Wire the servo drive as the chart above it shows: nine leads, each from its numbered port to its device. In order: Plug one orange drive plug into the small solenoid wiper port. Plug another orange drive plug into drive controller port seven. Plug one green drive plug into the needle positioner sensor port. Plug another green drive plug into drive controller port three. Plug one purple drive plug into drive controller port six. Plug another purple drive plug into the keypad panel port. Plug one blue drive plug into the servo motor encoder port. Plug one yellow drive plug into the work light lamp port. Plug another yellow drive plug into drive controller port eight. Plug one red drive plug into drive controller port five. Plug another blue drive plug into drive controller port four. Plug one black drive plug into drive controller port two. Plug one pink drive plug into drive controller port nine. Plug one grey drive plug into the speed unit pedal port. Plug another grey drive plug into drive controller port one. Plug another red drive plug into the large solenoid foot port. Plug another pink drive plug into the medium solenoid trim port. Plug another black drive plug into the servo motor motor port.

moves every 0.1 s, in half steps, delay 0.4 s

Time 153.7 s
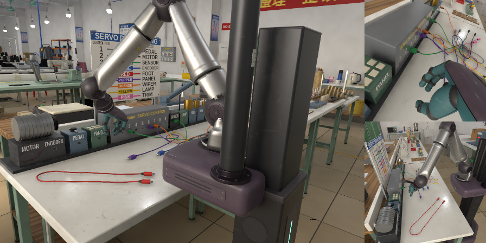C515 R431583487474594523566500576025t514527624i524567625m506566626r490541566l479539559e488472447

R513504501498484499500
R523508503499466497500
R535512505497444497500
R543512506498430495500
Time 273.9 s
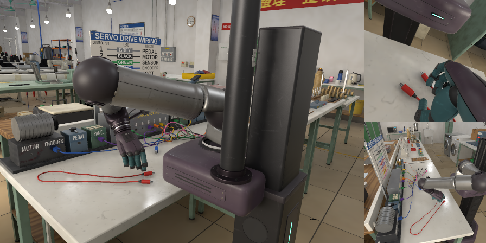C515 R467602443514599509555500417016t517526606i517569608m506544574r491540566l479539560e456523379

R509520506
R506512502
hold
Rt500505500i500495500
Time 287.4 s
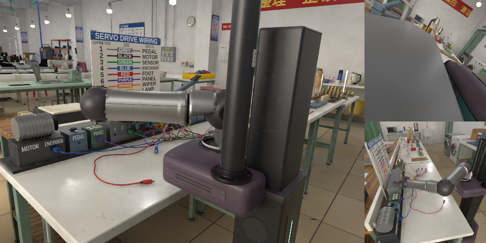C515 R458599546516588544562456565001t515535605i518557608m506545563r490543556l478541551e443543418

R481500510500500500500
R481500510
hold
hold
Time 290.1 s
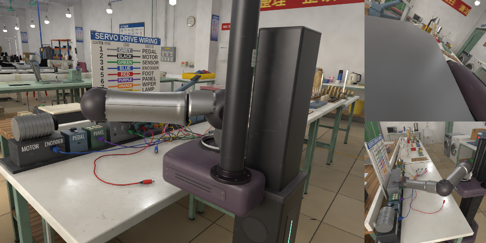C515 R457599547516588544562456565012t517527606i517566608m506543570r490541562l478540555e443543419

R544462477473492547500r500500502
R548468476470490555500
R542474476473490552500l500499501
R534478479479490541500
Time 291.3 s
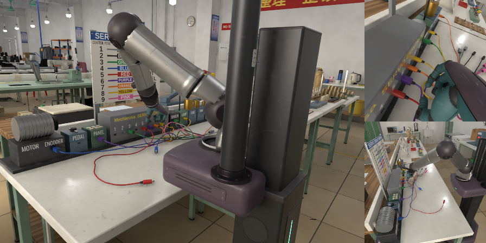C515 R466588540475594522565500576011t517529606i517565608m507543574r490540566l478539559e460493431

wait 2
R515476489
R527456481
R535442473
R535444473
R525462480
hold
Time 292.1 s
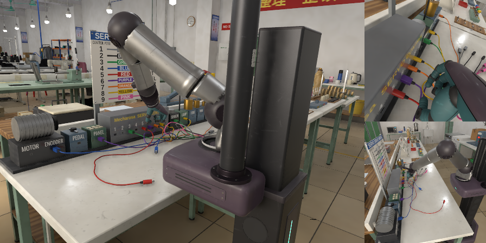C515 R466587540475594522566500576011t517529606i517565608m507543574r490540566l478539559e460492430

R506492496
hold
hold
hold
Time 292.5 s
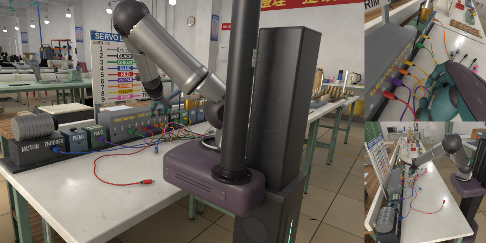C515 R472578535474594522566500576011t517529606i517565608m507543574r490540566l478539559e466485425

Rt500499502i500501502m500501501
Rt501493509i499509510m499501511
Rt500480517i501523517m498515535
Rt499467515i504534513m499537546
Rt499469507i504527505m501557536
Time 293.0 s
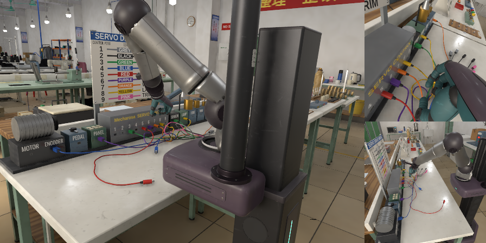C515 R472577535474594522566500576011t517528606i517565608m507543574r490540566l478539559e466485425

Rt499481500i505512500m502542516
Rt498492499i504506499m501526502
Rt498496499m500511499
Rt499498500
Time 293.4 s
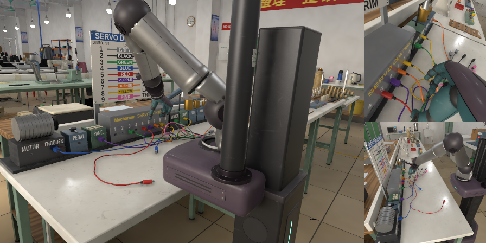C515 R472577535474594522566500576078t517497624i520600625m505579623r490540566l478539559e466485425

Rm500503500
hold
hold
R504504495500484500500t500516501i500488501m500488500
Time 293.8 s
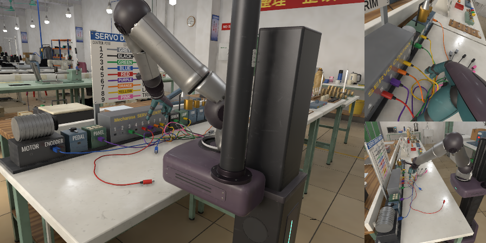C515 R472577535474594522566500576096t515488623i524606624m506605625r490540566l478539559e466485425

R504510489498466499500
R507516483497446497500t500514500i500487500m500488500
R506518479497434497500t500512500i500489500m500488500
R506516479499432497500t500515500i500487500m500488500
R504510480499438497500t500515500i500488500m500488500
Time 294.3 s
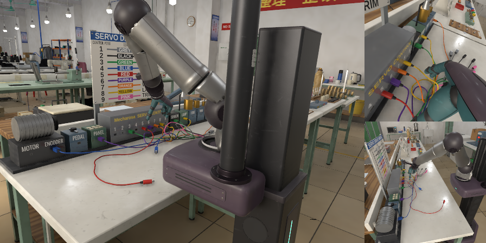C515 R472578534474594521562500578087t515497625i524598626m506600625r490540566l478539559e469481427

R503506482501442498500t500512500i500488500m500488500
R501504481501446498500t500509500i500488500m500488500
R502504484501448498500t500507500i500489500m500488500
R502504484501450498500t501506499i499496499m500496499r500500499
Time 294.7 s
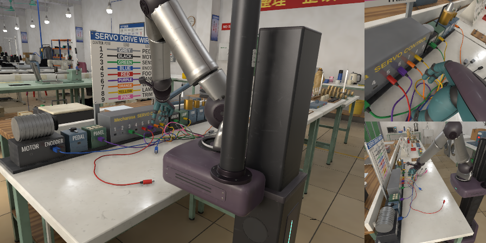C515 R473581531471595511536501593059t515511624i524585625m506586625r490540566l478539559e485471437

R502504484501452498500t500499500i500498500m500498500
R501506481501450498500t501506498i500495499m500495498
R501506481501450498500t500499500i500499500m500498500
R501508481499448497500t500507498i500498499m500497499
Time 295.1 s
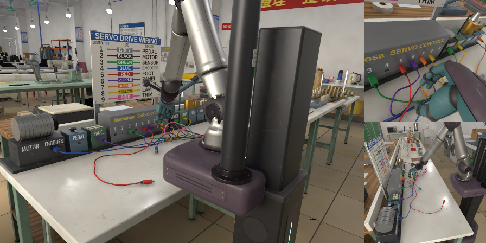C515 R473583528471596500501500600028t515526624i524568625m506569625r490540566l478539559e511464451

R502508479499444497500t499497501i500502501m500502501r500500501
R502510479501436498500t500506499i500497499m500497499r500500499l501501499
R503510475503430499500t501513497i499493499m500493498r500500497l501500497
R501510475503424499500t500498500i500501500m500501500r500499500l500500501
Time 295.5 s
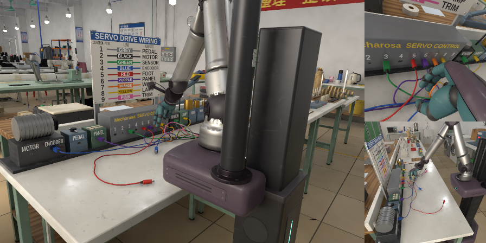C515 R473584525474596494477500597022t516529623i524565625m506566624r490540566l478539559e525465458

R502510473503420499500t499492502m500503502r500500502e673642574
R502512473503418499500r500500502l500500502e651656569
R502514473504420501500e616654559
R502522473504426501500e576642552
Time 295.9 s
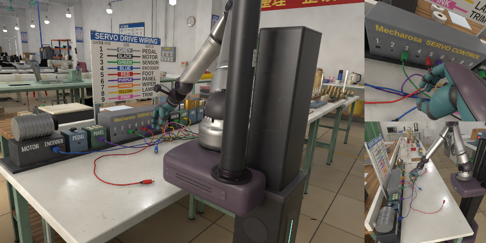C515 R473586521480597486445501583014t516535622i523563624m506563624r490541565l479539558e548473469

R500528472504430500500
R500532474504434500500
R499532476503440499500
R500530478502448501500
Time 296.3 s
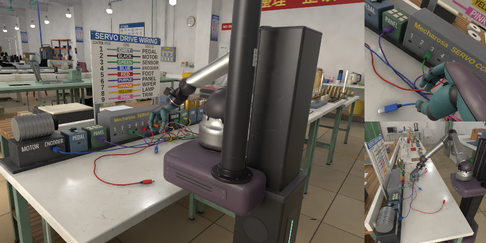C515 R474589516490598480411500546025t515527624i524567625m506567626r490540566l479539560e576501482

R500522483502462501500
R500512489502478501500
hold
hold
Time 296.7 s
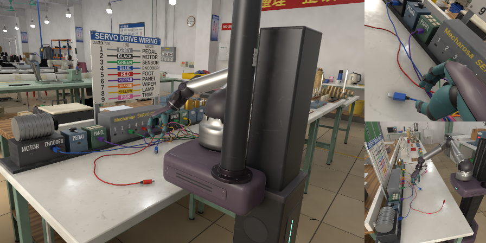C515 R474594512498598480401500511025t514527624i524567625m506567626r490540566l479539560e579516489

hold
hold
hold
hold
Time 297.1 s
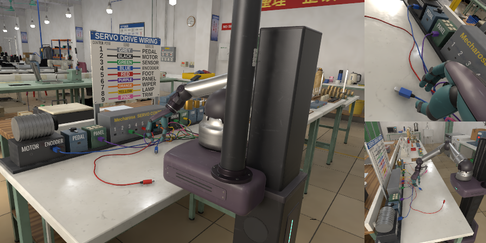C515 R474597511500598481400500497025t514527624i524567625m506567626r490540566l479539560e578520490

R499498497
R497498497
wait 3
R502512479511496500500
R503524460520494499500
R502532451523492501500
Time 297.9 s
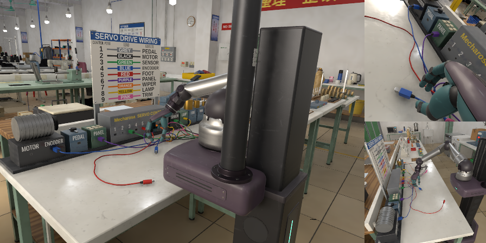C515 R474597510500598481400500497025t514527624i524567625m506567626r490540566l479539560e578519490

R502534458519494501500
R502534473513496501500
R501530486e501508503
R501520492e503512503
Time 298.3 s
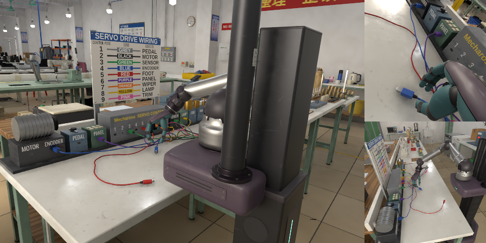C515 R474599507501599487400500495025t514527624i524567625m506567626r490540566l479539560e578517489

Re501510503
hold
Rt501506500i500496501m500494500
Ri500491501
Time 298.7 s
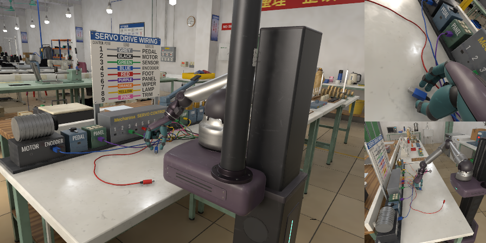C515 R474605503501600494400500493025t514527624i524567625m506567626r490540566l479539560e578517489

Ri500495500m500494500
Rt500504500i500494499m500495499
Rt500504500m500497500
Rt500504499m500497499
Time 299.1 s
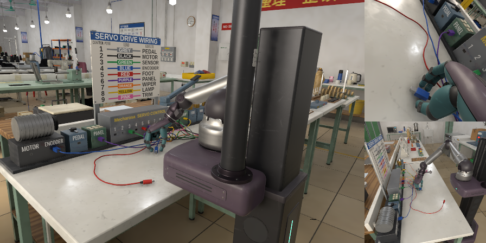C515 R474605503501600494400500493020t515529624i524565626m506563626r490540566l479539560e578517489

Rt501516494i498492497m500492496r500500498l500500498
Rt503526489i497488495m499488493r500500497l501500497
Rt502522491i498489496m499489495
Rt502521492i498488496r500500497l501501497
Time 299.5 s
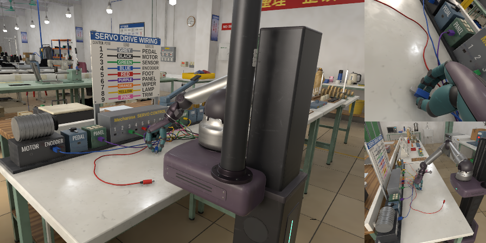C515 R474605503501600494400500493012t515533625i524559625m506559626r490540566l479539560e578517489

Rr500500497
Rt502520492r500500497l500500498
Rt502519493i499489496m500490496r500500497l500500498
Rt502517494i499490496m500491496l500500498
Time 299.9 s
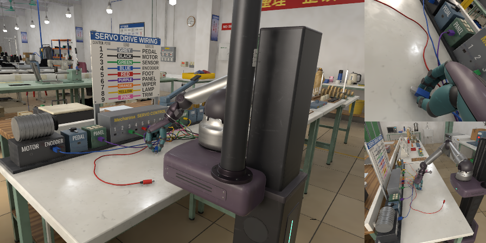C515 R475605503501600494400500493009t515535624i523559625m506558625r490540563l479539557e578517489

Rt501516494r500501497l500501498
Rt501515495i498492497m499492496l500501498
Rt501515495
R501488498r499501499l500501499
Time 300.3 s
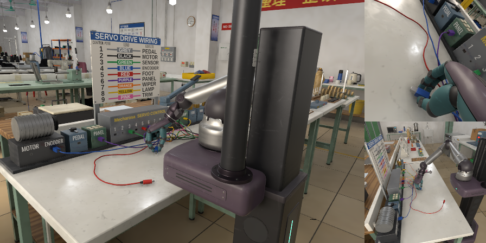C515 R474605503501600494400500493009t515535624i523558625m506558625r491540560l479540554e578517489

R501468498500500496500l500501499
R499458497500502485500
R499462497499504465500t502517494r500501499
R498476495498506445500
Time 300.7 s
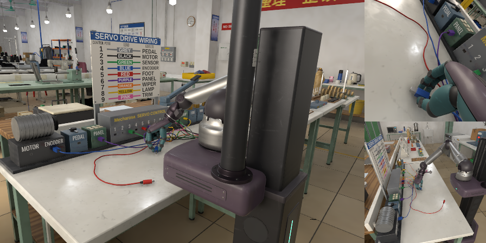C515 R474605503501600494400500493009t515534624i523558625m506558625r491541557l479541552e578517489

R498486495496508429500
R500492496496508423500
R499492497495510421500e339452520
R501492498494508424500
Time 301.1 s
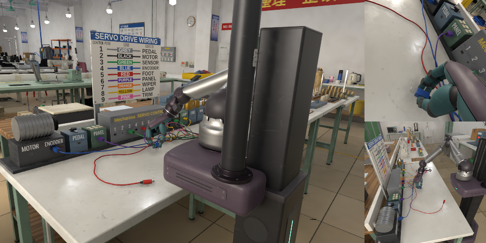C515 R475600503508599494401508494009t515534624i523558625m506558625r490542556l478542551e574510489

R501492496492506428500
R501492496491504436500
R501492496491504447500
R503500497494502461500
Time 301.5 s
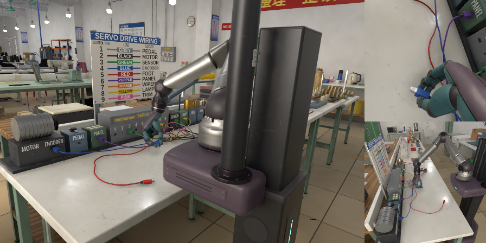C515 R477598502552585489414552497009t515534624i523558625m506558625r490542556l478542551e544495492

R503512497
R503526499
R501534498
R501530498
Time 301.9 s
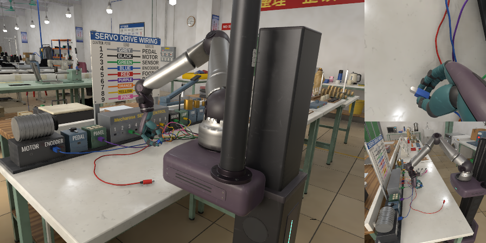C515 R478597502575564484435576497009t515534624i523558625m506558625r490542556l478542551e529496494

R501518498e498516510
hold
hold
hold
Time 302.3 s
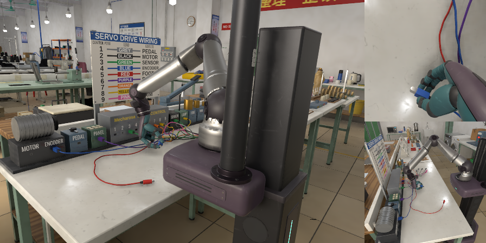C515 R478600502581556483443582496009t515534624i523558625m506558625r490542556l478542551e523499496

hold
Rt501509497i499495498m500496498
Rt500501500i500499500m500499500
Rt500498500i500502500m500502500
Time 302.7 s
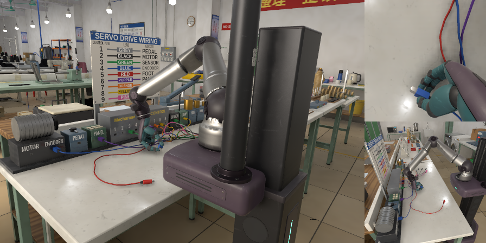C515 R478602501581556483443582496009t515534624i523558625m506558625r490542556l478542551e523501497

Rt500496500i500504500m500504500
Rt500494500i500508500m500508500r500499502l500499501
Rt500494500m500509500r500497503l501497503
Rt500497500i500504500m500510500r500499506l501498505
Rm500510501r500499504l500499503
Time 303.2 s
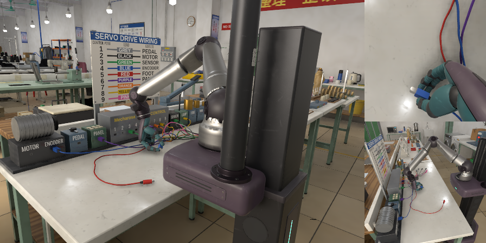C515 R478602501581556483443582496013t515532624i524560625m506559625r490542556l478542551e523501497

R500492500m501511502r500500503l500500502
R500472500499500502500m501512503r500500502l500500502
R501462503501500513500m501512503r500500502
R504466506503498531500m500506502r500500502
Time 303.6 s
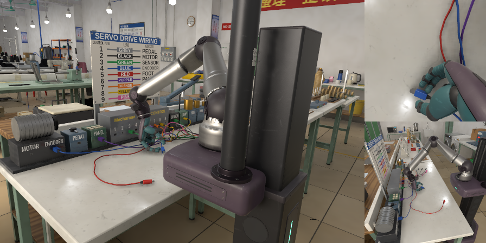C515 R478602501581556483443582496023t515526624i524567625m506562623r490540561l479539555e524501497

R507476509501498550500m500496500r500500502l500500502
R509486514502496565500m500493499r500500502e631490484
R510490517501498574500e654510482
R510494517501498578500l501500501e665534482
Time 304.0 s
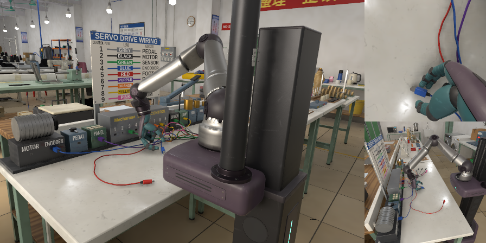C515 R478597502577561483437578496029t515526624i524567625m507574626r490540564l478539557e528497495

R510494517498498579500
R510496517497498577500
R510496517496498569500
R509498514496500559500
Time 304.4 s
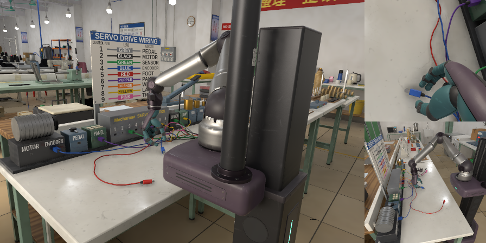C515 R478597504553583485416553495026t515526624i524567625m507568625r490540566l478539559e544496493

R506498511498500542500
R504498506
hold
hold
